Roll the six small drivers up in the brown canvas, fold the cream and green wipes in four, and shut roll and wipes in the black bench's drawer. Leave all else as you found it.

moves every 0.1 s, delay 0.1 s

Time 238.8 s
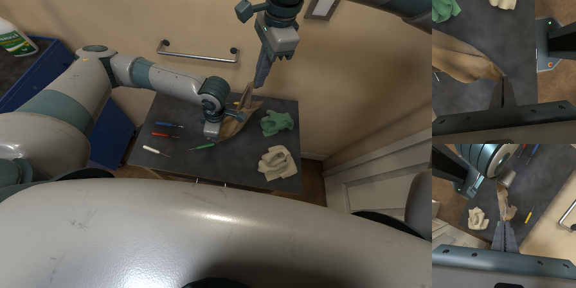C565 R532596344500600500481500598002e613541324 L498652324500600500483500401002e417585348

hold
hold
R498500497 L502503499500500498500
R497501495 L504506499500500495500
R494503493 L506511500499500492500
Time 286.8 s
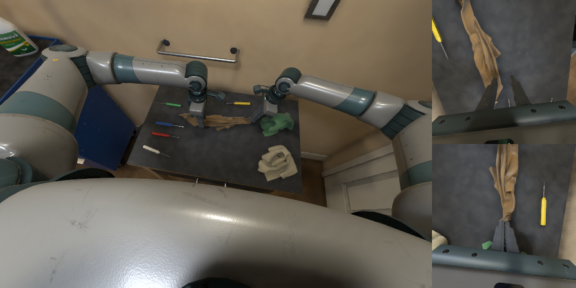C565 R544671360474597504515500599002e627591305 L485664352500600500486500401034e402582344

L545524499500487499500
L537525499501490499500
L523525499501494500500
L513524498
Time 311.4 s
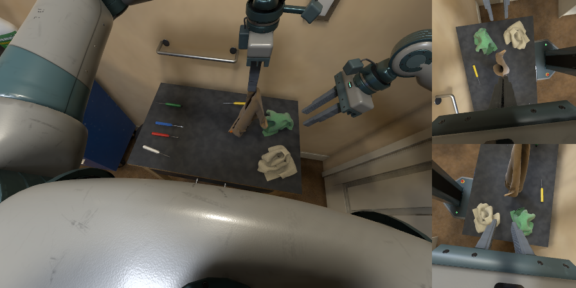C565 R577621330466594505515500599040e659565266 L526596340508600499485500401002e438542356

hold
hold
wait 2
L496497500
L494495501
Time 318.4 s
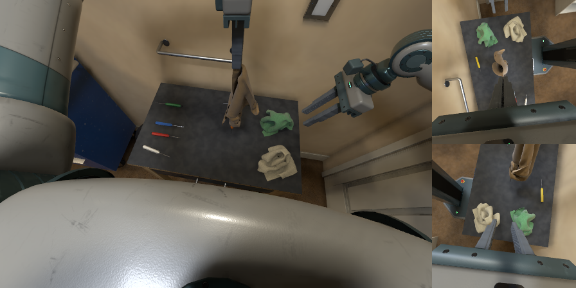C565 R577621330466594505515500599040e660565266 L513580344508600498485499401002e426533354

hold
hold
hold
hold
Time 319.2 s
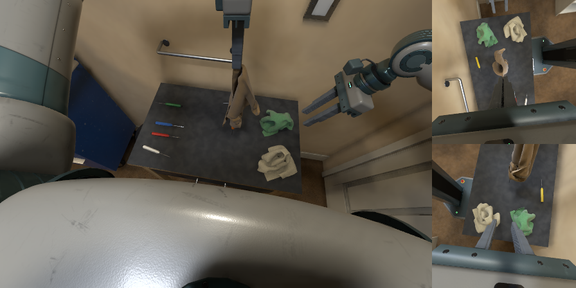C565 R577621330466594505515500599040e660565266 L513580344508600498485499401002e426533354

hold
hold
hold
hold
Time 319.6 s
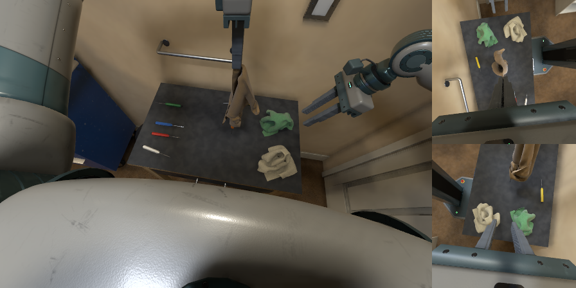C565 R577621330466594505515500599040e660565266 L513580344508600498485499401002e426533354

hold
hold
hold
hold
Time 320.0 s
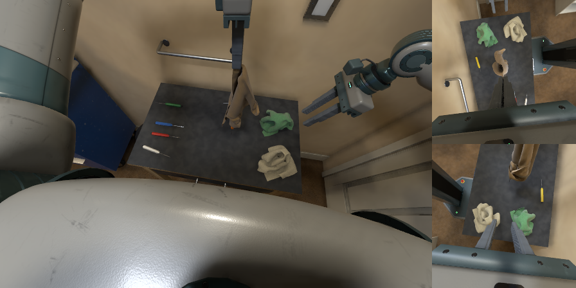C565 R577621330466594505515500599040e660565266 L513580344508600498485499401002e426533354

hold
hold
hold
hold
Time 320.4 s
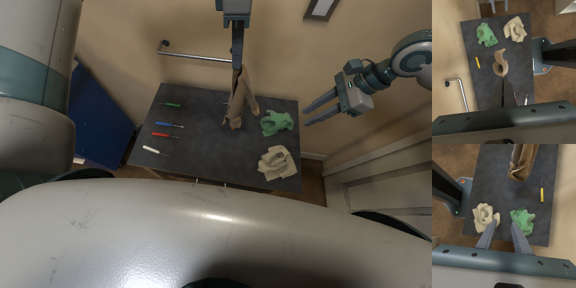C565 R577621330466594505515500599040e660565266 L513580344508600498485499401002e426533354

hold
hold
hold
hold
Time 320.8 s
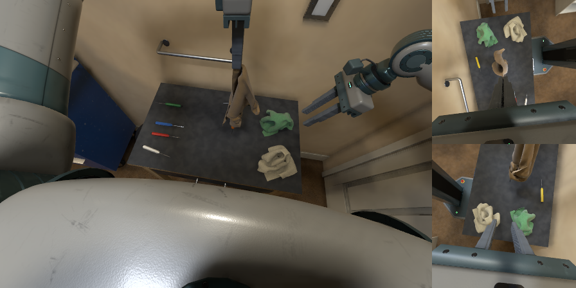C565 R577621330466594505515500599040e660565266 L513580344508600498485499401002e426533354

hold
hold
hold
hold
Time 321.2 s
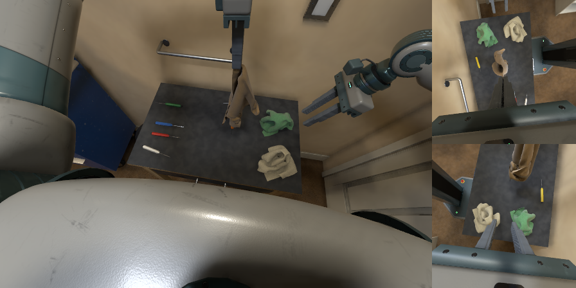C565 R577621330466594505515500599040e660565266 L513580344508600498485499401002e426533354

hold
hold
hold
hold
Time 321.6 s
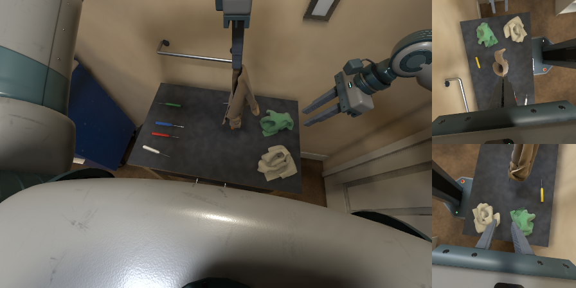C565 R577621330466594505515500599040e660565266 L513580344508600498485499401002e426533354

hold
hold
hold
hold
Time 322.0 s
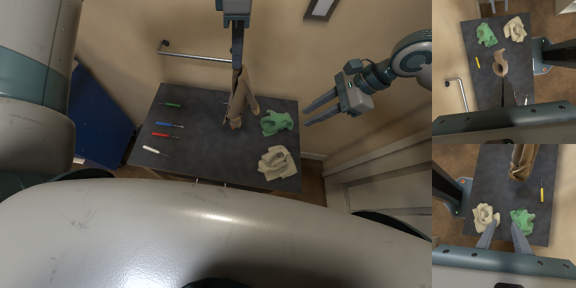C565 R577621330466594505515500599040e660565266 L513580344508600498485499401002e426533354

hold
hold
hold
hold
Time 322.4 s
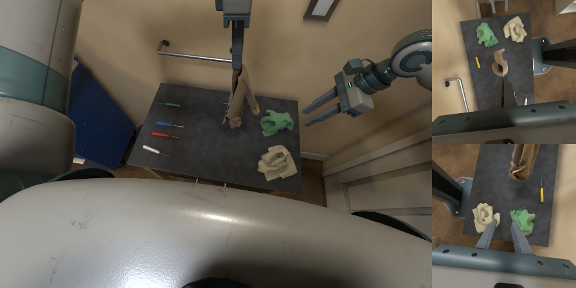C565 R577621330466594505515500599040e660565266 L513580344508600498485499401002e426533354

hold
hold
hold
hold
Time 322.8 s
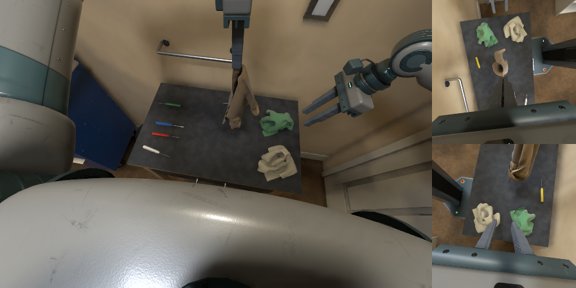C565 R577621330466594505515500599040e660565266 L513580344508600498485499401002e426533354

hold
hold
hold
R492503501500500504500 L499496499
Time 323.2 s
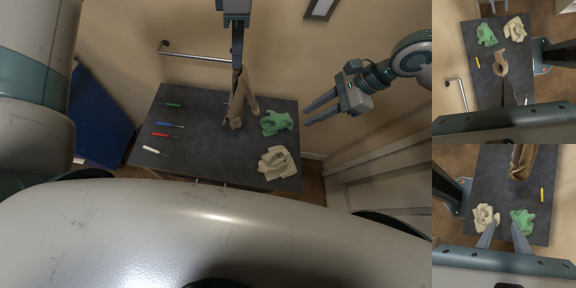C565 R577621330466594505515500599040e660565266 L513580344508600498485499401002e426533354

R483507503501500508500 L499493499
R473512505502500514500 L499489499
R466515507503500519500 L499486499
R462516508504501522500 L499485499
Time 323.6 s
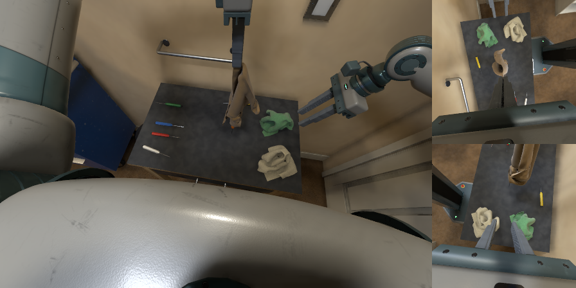C565 R573623331459591506515500599040e659567266 L514579344508600498485499401002e426532354

R461517509504501523500 L499484499
R460516509504501523500 L498485499
R460516509504500523500 L498485499
R460515509504500524500e492530499 L498485499
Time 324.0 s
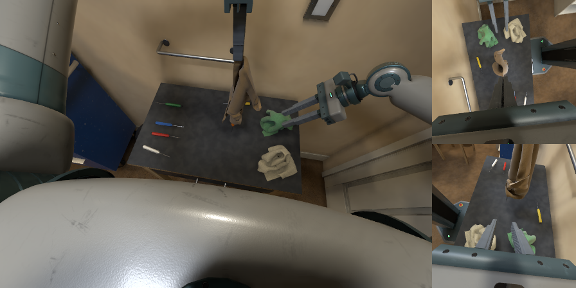C565 R560630334437577509515501599040e658576264 L514574345508600498485499401002e427530354

R461514509505501524500 L499484498e500490498
R460511508505501523500 L499484498e499484496
R460509507504501523500 L499484498e498481495
R460506506504501523500 L498484499e497482495
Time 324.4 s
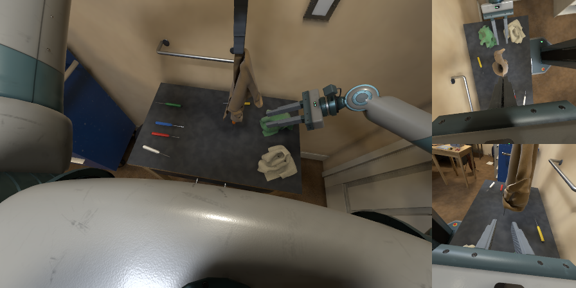C565 R547635337418557512515500599040e655586263 L513569344508600498485499401002e427525353

R461505506504501522500 L498484499e498483495
R466503505503501519500 L498484499e499486496
R474502503503501515500 L499484499e500487496
R485500501 L499485499e501491497
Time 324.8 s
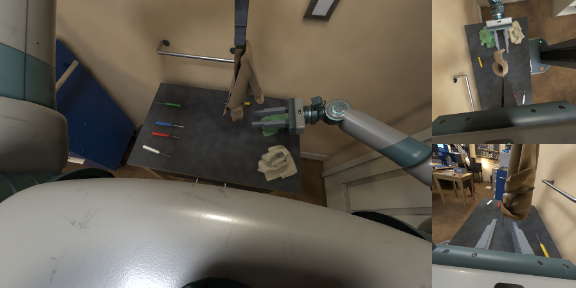C565 R534637339407534514515500599040e648601263 L513563344508600498485499401002e426519351

R492499500501500504500 L499485498
R497499500 L499487499
L498490499
L498494499
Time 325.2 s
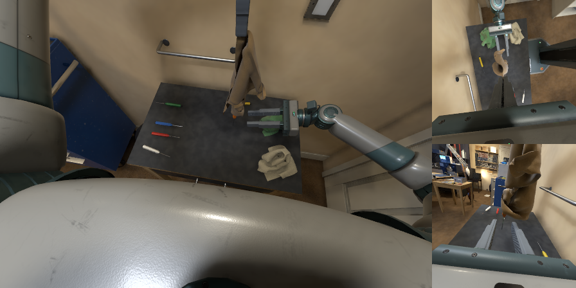C565 R530637340405526515515500599040e645606262 L514558344508600498485499401002e427515350

hold
hold
hold
R494500499500500500497
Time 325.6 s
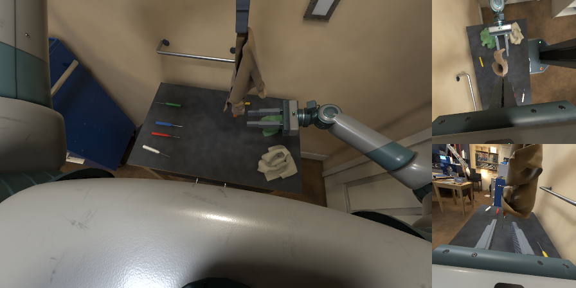C565 R530637340405526515515500599040e645606262 L513557344508600498485499401002e427515349

R489501500500500500491
R481503501
R477505502500500500494
R474506502
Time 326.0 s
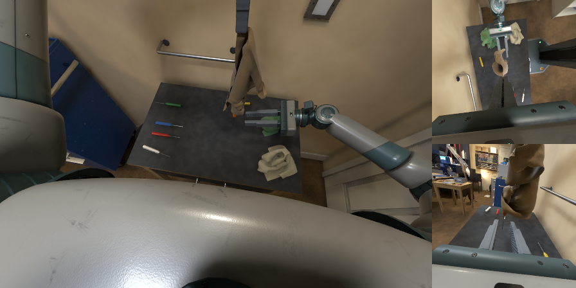C565 R526638340405526514515500599025e643608265 L513557344508600498485499401002e427515350

R474506503501500500497
R477504502
R482503501
hold
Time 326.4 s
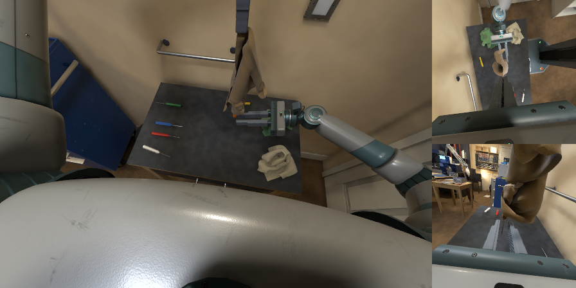C565 R519640341404526515515500599022e639612269 L513557344508600498485499401002e427515349

R495501499
hold
R499499499500500500478
R499499499
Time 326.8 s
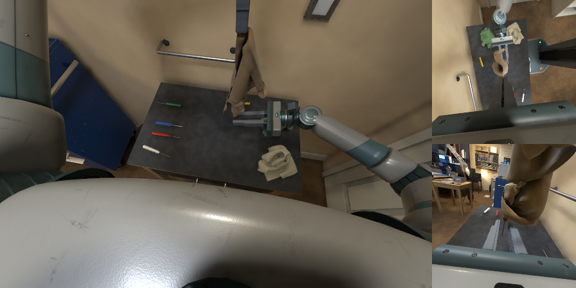C565 R517640341404526515515500599022e639612269 L513557344508600498485499401002e427515349

hold
hold
hold
hold
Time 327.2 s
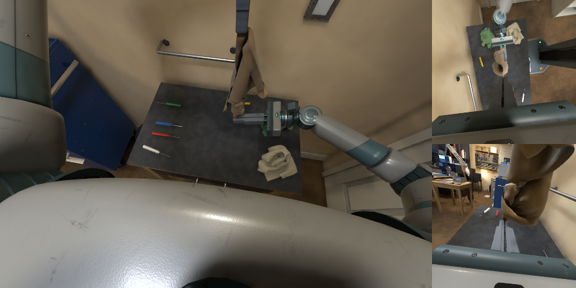C565 R517640341404526515515500599002e639612269 L513557344508600498485499401002e427515349

hold
hold
hold
hold
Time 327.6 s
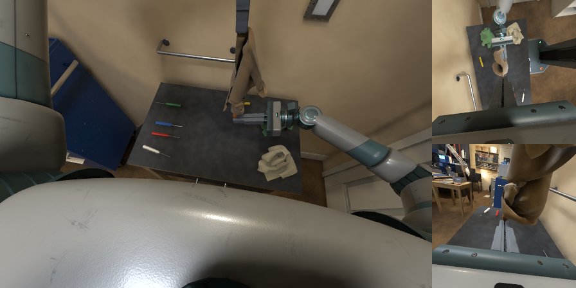C565 R517640341404526515515500599002e638612269 L513557344508600498485499401002e427515349

hold
L499498499
L499496499
L499494498
L500492498
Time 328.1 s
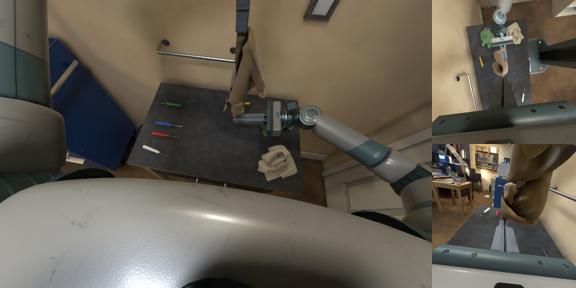C565 R517640341404526515515500599002e638612269 L513557344508600498485499401002e427514349

L500491498
L500491498
L499492499
L499492499e499494498
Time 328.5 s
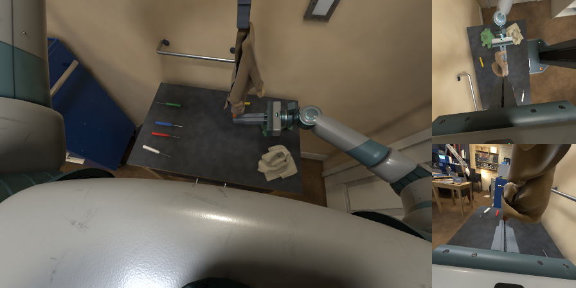C565 R517640341404526515515500599002e638612269 L514554344508600498485499401002e428513349

L499492499e499492497
L499492498e497490496
L499492498e499491496
L499491498e499493497
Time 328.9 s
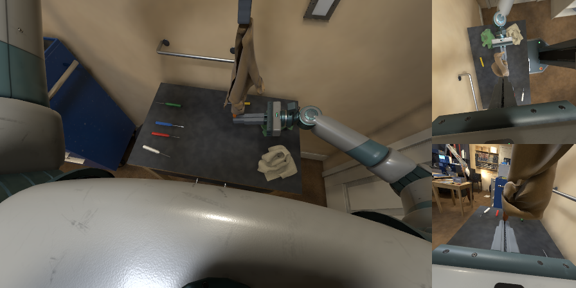C565 R517640341404525515515500599002e638612269 L514552344508600498485499401002e428509347

L500491498e499492497
L500491498e500492497
L500491498
L499491498
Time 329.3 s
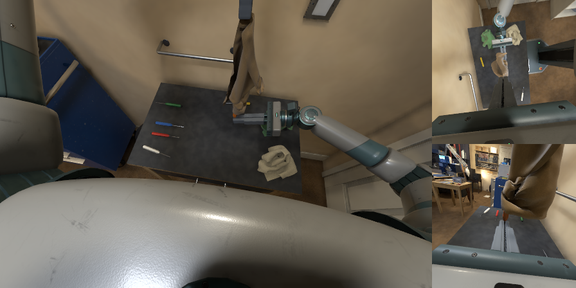C565 R517640341404525515515500599002e638612269 L514550344508600498485499401002e428507346

L499491499
L499491499
L499491499
L500491498
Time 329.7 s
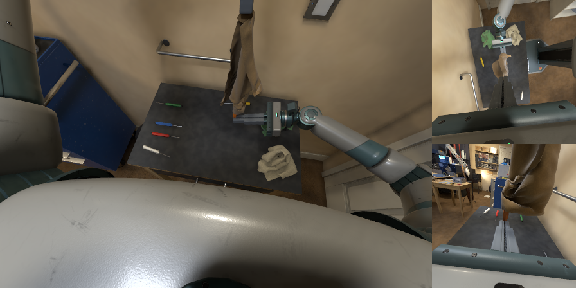C565 R517640341404525515515500599002e638612269 L514547344507600498485499401002e428505346

L500491498
L500491498
L499491498
L499491498
